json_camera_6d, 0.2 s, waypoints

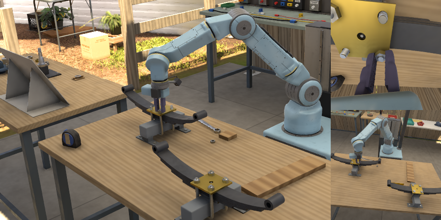R -13 -4 1884, 6 93 37, 84 15 -53, 16. Camera 824, -7 -93 -37
{"arm": {"position": [-0.013, -0.004, 1.884], "rotation": [0.545, -0.343, 0.765, 0.836, 0.152, -0.527], "gripper": 0.016}}

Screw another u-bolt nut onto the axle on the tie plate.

{"arm": {"position": [-0.016, -0.003, 1.882], "rotation": [0.869, -0.235, 0.435, 0.490, 0.295, -0.820], "gripper": 0.006}}
